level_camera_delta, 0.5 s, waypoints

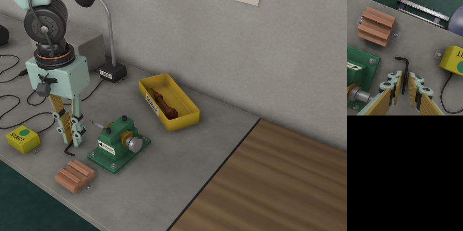R -271 658 731, 0 100 0, -93 0 38, 18. Camera 1482, 1 62 78, 100 -1 0

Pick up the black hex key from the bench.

R500502500500500500487
